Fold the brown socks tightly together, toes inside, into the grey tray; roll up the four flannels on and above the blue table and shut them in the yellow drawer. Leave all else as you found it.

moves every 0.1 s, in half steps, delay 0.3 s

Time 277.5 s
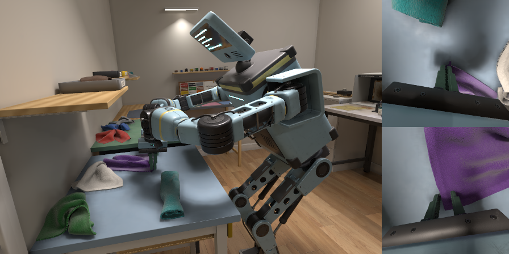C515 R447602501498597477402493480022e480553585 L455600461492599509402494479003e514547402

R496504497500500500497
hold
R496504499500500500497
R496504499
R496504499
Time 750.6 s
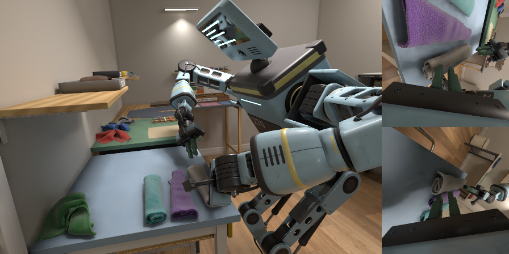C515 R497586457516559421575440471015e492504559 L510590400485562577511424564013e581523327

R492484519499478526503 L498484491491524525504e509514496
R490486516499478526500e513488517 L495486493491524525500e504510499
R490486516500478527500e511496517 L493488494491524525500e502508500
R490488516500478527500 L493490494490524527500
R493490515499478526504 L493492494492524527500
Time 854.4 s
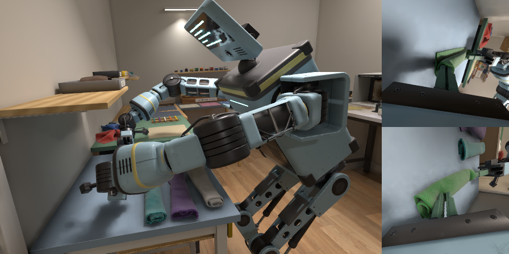C515 R427595466515564425516423438007e473521547 L436596424484555582497417555004e513538358

hold
R500502500
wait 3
L500500500500500500508
R500502500
L500500498500500500510
L500500498500500500504
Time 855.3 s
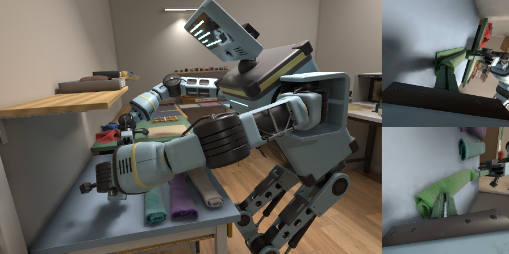C515 R427596466515564425516423438007e473521547 L436596424484555582498416555004e513538358

R500502500 L500500498500500500497
L501500496
L502498490500500500497
R500502500 L503496484500500500506
L504494480
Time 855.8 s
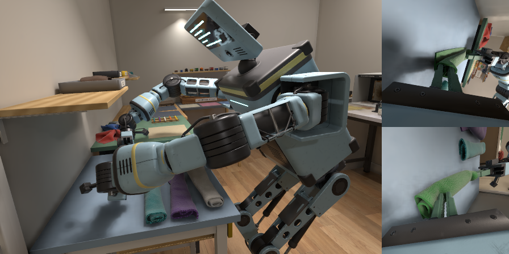C515 R427596466515564425516423438007e473521547 L436596424484554582498416555014e513538357

L504494480
R500502500 L504492482
L504492482
L502492482
L502492482500500500504
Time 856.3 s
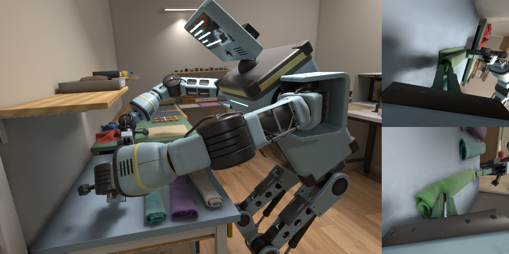C515 R427596466515564425516423438007e473522547 L437595419484554582498416555010e515537355

R500502500 L503492484
L502494488
L502496492
R500504500
hold
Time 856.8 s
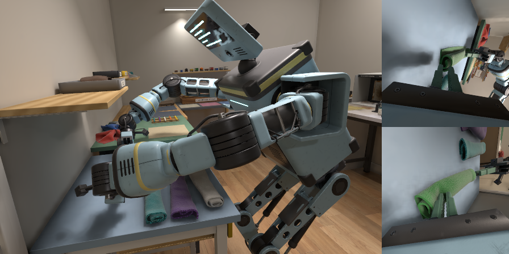C515 R427596466515564425516423438007e473522547 L438593415484554582498416555014e517536352

R500502500
L498500502500500500503
hold
L500500500500500500497
R500494500500498502500 L500494498497502503496
R500480502499494506500 L501484494496504509500
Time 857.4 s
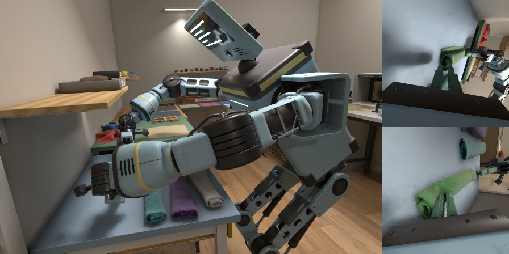C515 R427596466515564425516423438007e473522547 L437592414484554582498416555017e517536352

R499466504500490510500 L502474490492510517503
R499456506499486516500 L504468489489516524500
R501456506497482522500 L506470491488520526500
R503466507497478524500 L508476493488522526500
R505474505499474526503 L509482496490524527500
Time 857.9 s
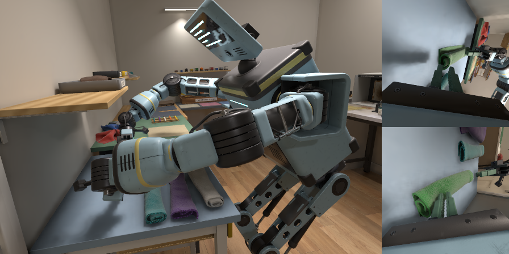C515 R427593467516564425522424439007e473519548 L438589413483556581506418557016e518534351

R507480506499474526500 L509482496490522527500
R507480506499474526500 L509484496490522527503
R509482506499474526500 L509486496490522527500
R511484504496476528500 L511488496491522525500
R513486505496474528500 L511488496488524526500
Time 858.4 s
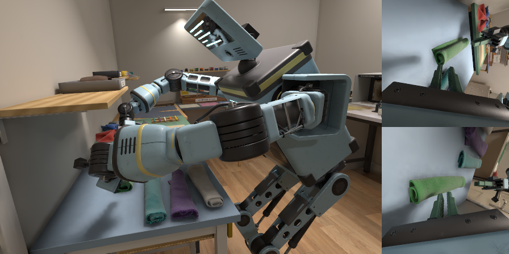C515 R428584468516566427551431448010e475514551 L440583411485560578537430561016e521531348

R513486507499474526504 L511490496488524526500
R513488505499474526500e506502520 L511490498490522527500
R513490505499476526500e509506526 L509492498490522527503
R513492507499476526500e510500522 L509492498491522525500
R513492505497474526500e509494516 L511492498491522525500
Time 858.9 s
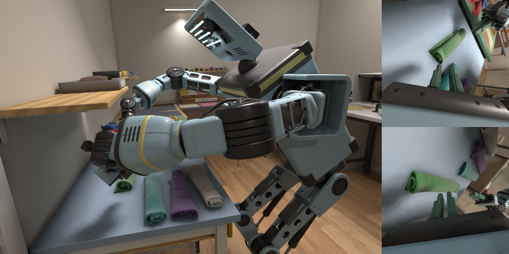C515 R431579470516569430579449468014e477512556 L443579410486564575568451555019e523529346

R513490505496474528500 L511492496490522527500
R513492505499474526504 L509494498490524527500
R513492507499474526500 L511494498489524524500
R513494505499472524505 L509494498489526522503
R515494505499472522500 L509494498489526522500
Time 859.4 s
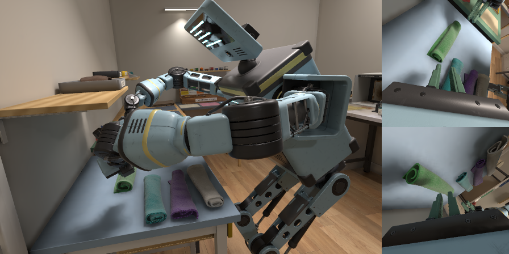C515 R434577471515571431594468488014e479512560 L445577409485567573586473543022e526528344

R515494507501472523500 L510496500489528522500
R515494507501472523500 L510494500491528523500
R517494506501472525503 L508494500491528523500
R517494506499472522500 L509496498489526522500e502490498
R515492507499472522500 L511496498489526522504
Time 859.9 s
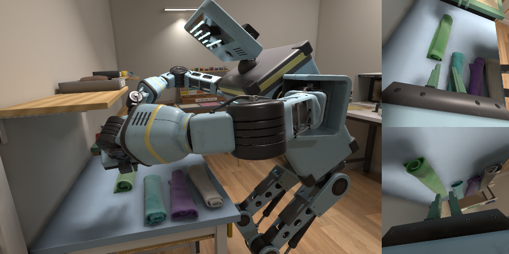C515 R438575473515574435599491513019e480511563 L448576409487571569598497521025e527528343

R517494508501472523500 L510496500489528522500
R517496506501470525500 L508496500489528522500
R517496506501470525500 L508496500489528522500
R517496508501472523504 L509496498489528522500
R515496505499472522500 L509498498489526522500
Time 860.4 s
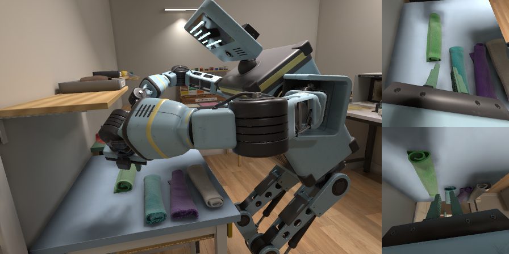C515 R443573475515578439591513539022e482509566 L451574409489575565598519495029e527527342

R515498505499472522504 L508498500489526522504
R517498508501472523500 L508498500489528522500
R517498508501472523500 L508496500489528522500e505492497
R515500505502470521500 L508498500490528520500e500492500
R515500505502468521500 L508498500490530518500e498496502
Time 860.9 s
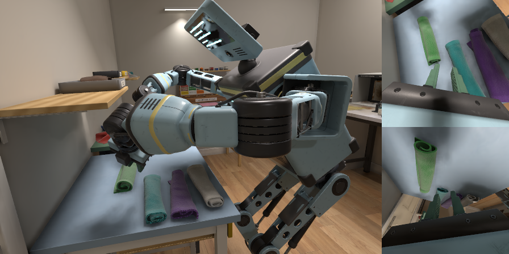C515 R447572477513581443572531562027e484509569 L453573408489579560587537467033e528526342

R517500506502468519503 L508498500490530516500e498500502
R517500508501468516500 L508498500490530516504e498498502
R517500508503468517500e503494503 L510498500489532514500e497498505
R515500507502468519500e502490500 L510498500489532514500e498496502
R515498505502468519500 L508498500490530516500
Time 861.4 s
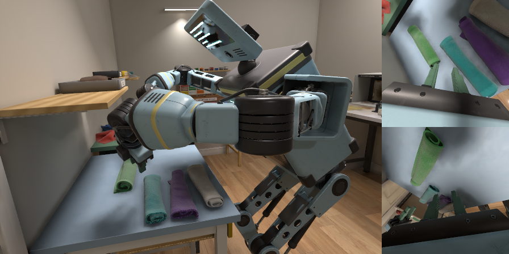C515 R452572478512585448544542579030e485509571 L455573408490583555566547441033e529525341

R517502506503468517500 L510502500489530514500
R515498505503468517500 L508498500489530514500
R515500507503468517500 L508498500491530514504
R515500507503468517500 L508500500490530516500
R515500505503468517503 L508500500488532516500
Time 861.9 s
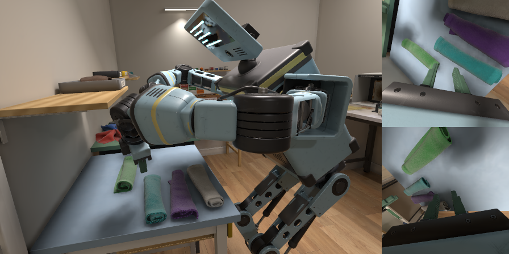C515 R456572480513588454510545589030e486508572 L458572408493587549538548421037e528525342

R515500505502468519500 L508498500488532516500
R515502505502468519500 L508498502491532514500e500490502
R515502507503468517500 L506500501491530514500
R513500505503468517500 L506500501488530516504
R513502505503466517500 L508502502489532514500
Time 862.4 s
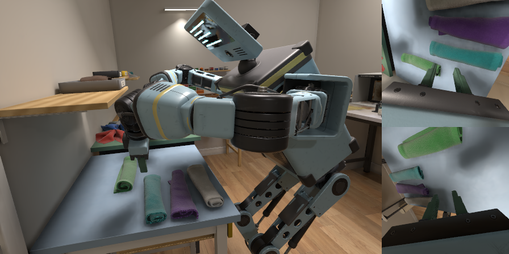C515 R460572482511591459475542587033e487508574 L460572408494590543506543410041e528524342

R513500505503466517500 L506498501491532512500
R513500505503466515500 L508500500492532510500
R513502505505466513500 L508500502492532509500
R515502505506466511500 L508500502492532507500
R513502505505466513503e502492498 L508500502492532507503
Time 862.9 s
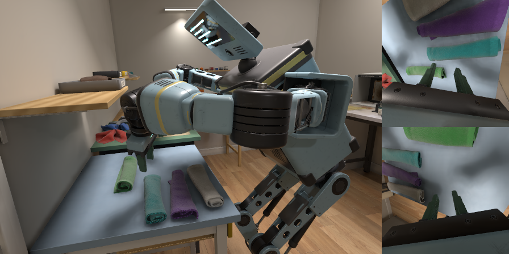C515 R464572483508593464442533575033e487507575 L462572408493593536473533410045e528523342

R513502505505466513500e501492494 L508500502492532509500e499492504
R513502505505466513500e500496498 L506500501492534509504
R513500505503466513500e500498498 L506498499492534509500
R511502504503466513500e500498498 L506500501492532509500
R511504504505466513500e500498500 L506500501492532509500
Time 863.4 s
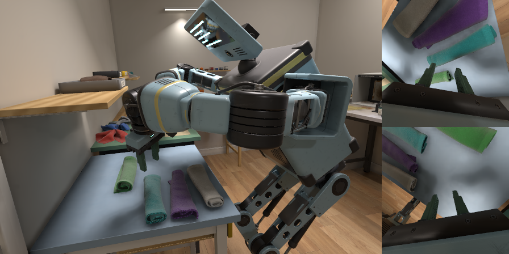C515 R468573485506595471418521553036e487506574 L464572409496595531444524421048e527523343

R513504505505466513500e499498496 L508500502492532507500
R511504504506466511500e498498498 L508500502492532507500
R512502502503466513503e500496498 L506500501492534509504
R512502502503466513500 L504500501492534509500
R512504502505466513500 L504500501492532509500
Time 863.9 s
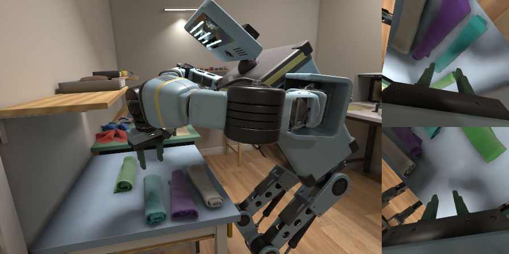C515 R472573486502597476403508524036e487506574 L466572409498597525420513441050e526522345

R510504502505466513500 L506500501492532509500
R510504502504470511500 L506500501494528507500
R507502504502478509500 L504500501495522505500
R503502503503486505500 L502502500495514503500
R502500500502494502500
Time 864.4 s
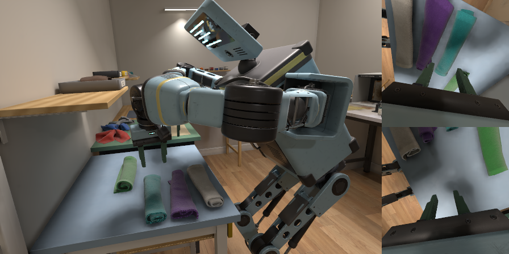C515 R475574487497598480401495491039e487505573 L467572409497598519405503468054e525521345

hold
hold
hold
B497501500
B488502500
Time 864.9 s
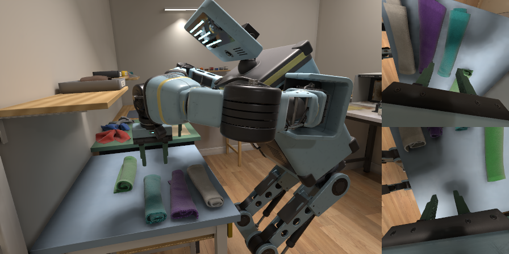C515 R476574487495598482403491479039e487505573 L468572409496599516402500479054e524521346

B475504499
B461506499
B451508499
B444510499
B440511499
B440510499
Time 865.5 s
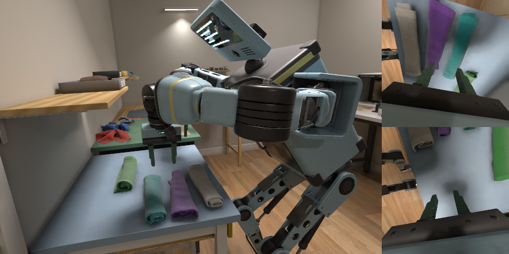C515 R485575488495598482402491480039e497505574 L477572410497599516402500479054e534521346

B441510499
B446509499
B455507499
B466506499
B478504499
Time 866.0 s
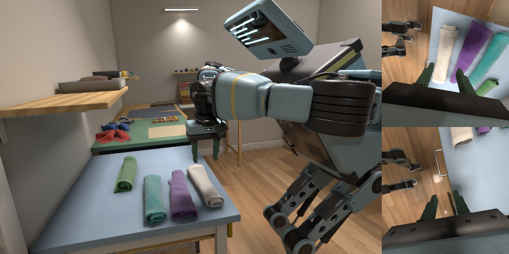C515 R522574490495598481402491480039e536505576 L514572412496599516402500480054e572521348

B491502500
hold
hold
hold
L502498500
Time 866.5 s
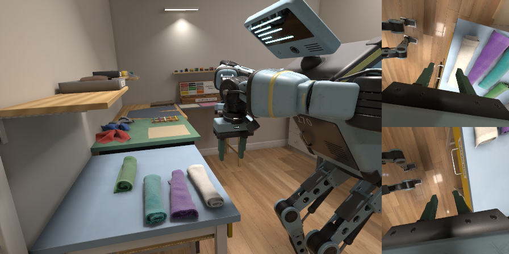C515 R536574490494598482402491480039e548505576 L527572413496599516402499480054e583521348

hold
hold
hold
R501510494499500504500
R500524488498500508497
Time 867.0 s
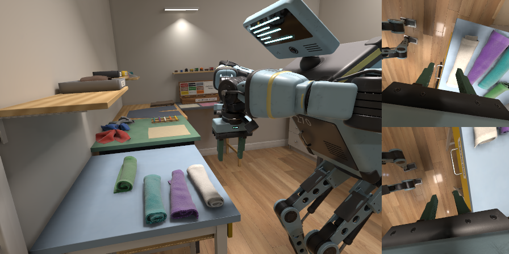C515 R535574490495598482402491480039e547505576 L526572413496599516402500480054e582521348

R500538480498500512500
R499548473497500514500
R498552471497500516500
R496552471497500516496e475518462
R494552470494500517500e477518465
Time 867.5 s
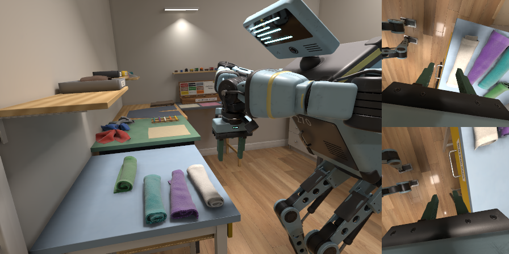C515 R535582486487597480403483480036e544508572 L526572413496599516402500480054e583521348

R493550472494500517500
R493550472497500516500
R492550470497500514500
R490550471498500512500
R487550473498500510497
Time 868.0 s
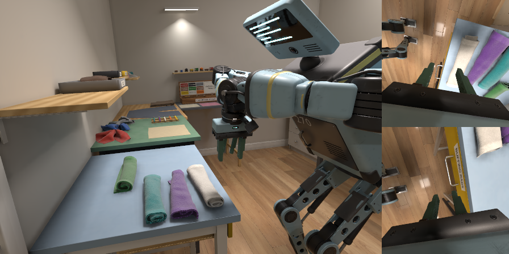C515 R534595479474594477407469481032e538512564 L526572413496599516402500480054e582521348

R483548474498500508500
R479548473498500508500e488536467
R475548474498500508500e490534467
R475546474498500508500e492534470
R480536480499500506500e495530476
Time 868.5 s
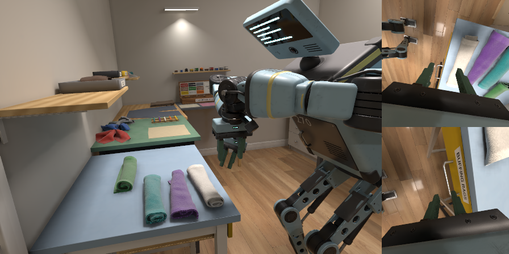C515 R530609471465590475410460482029e533524554 L527572413496599516402500480054e582521348

R485524485499500506500e497522487
Re499512496
R498502498
hold
hold
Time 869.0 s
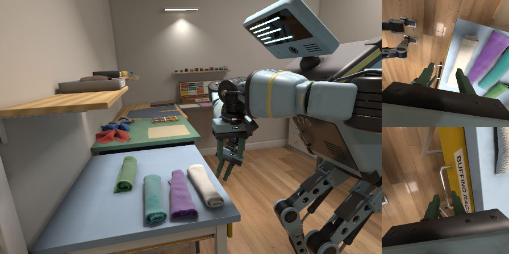C515 R525619466460588474413455482029e531532546 L526572413496599516402500480054e582521348

hold
hold
R500500502
R498500502
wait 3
R498506498
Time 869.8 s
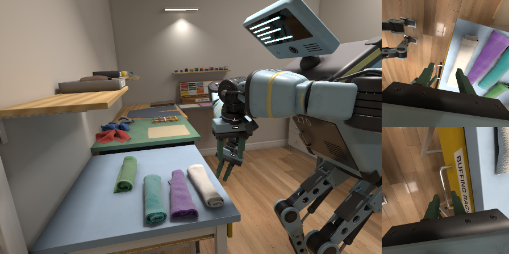C515 R525619466460588474413455482029e531533546 L526572413496599516402500480054e583521348

R495512497
R491520494
R489526492
R487530491
R487528491498498500495e499512485
R489524492e500510492
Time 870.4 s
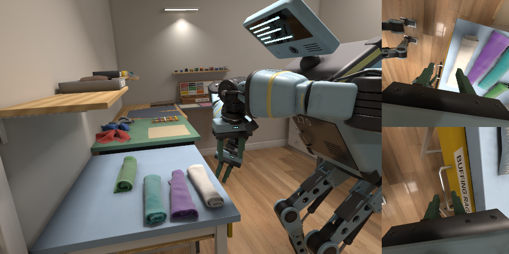C515 R523622465460588474413455482029e531536544 L526572413496599516402500480054e583521348

R491518494e500510490
R496510497e500510498
Re500504500
hold
R500500500500500500492
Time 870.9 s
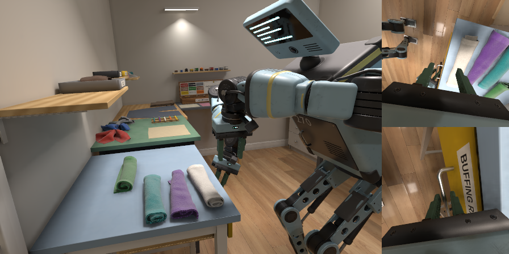C515 R521628463460588473413455482024e531538542 L526572413496599516402500480054e583521348

hold
R500500500500500500493
hold
hold
R500500500500502500495
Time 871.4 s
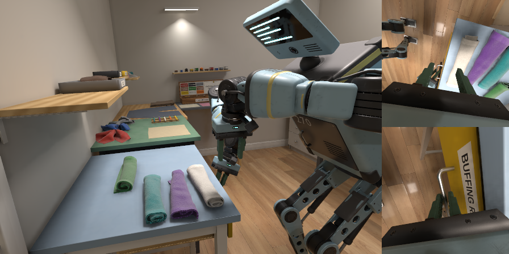C515 R521629463460588473413455482016e531539542 L526572413496599516402500480054e583521348

R500500500500502500495
R500500500500502500495
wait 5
R504500501
R511500504
R523500507
R537500510
R545500511501502496500
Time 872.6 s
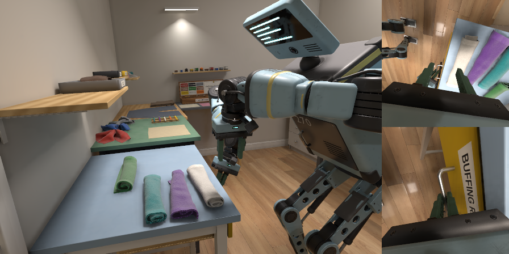C515 R521629463460588473413455481010e531539542 L526572413496599516402500480054e583521348

R547500512501502494500
R547500512501502494500
R547500512501502494500
R547502512502502492500
R547502512502502492500
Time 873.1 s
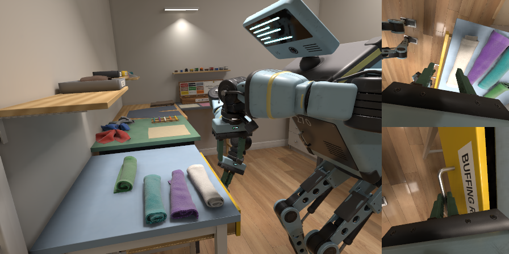C515 R529629465461588474412456481010e531541543 L526572412496599517402500480054e583521348

R549502512
R547502512499502494500
R547502512500502492500
R547502512500502490500
R549502512500502490500
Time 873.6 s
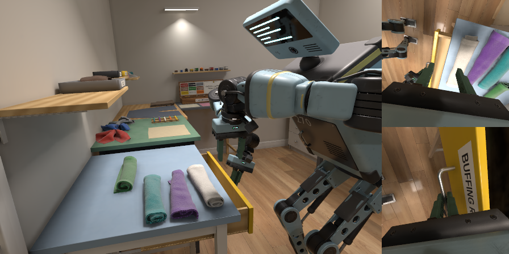C515 R539629467464590475411459481010e532543544 L526572413496599516402500480054e583521348

R549504512500502492500
R547504510500502492500
R549504510502502490500
R549504510500502490500
R549504510500502490500
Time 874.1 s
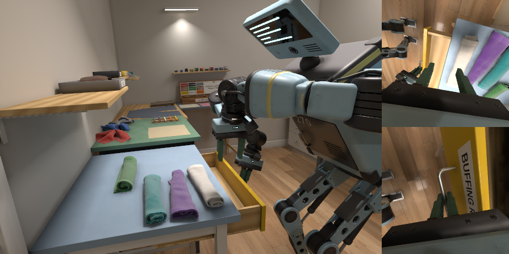C515 R550629469468592476409463481010e532546544 L526572413496599517402500480054e583521348

R549504510500502490500
R549506510500502490500
R543506509500502490500
R535506507
R525506505499502494500
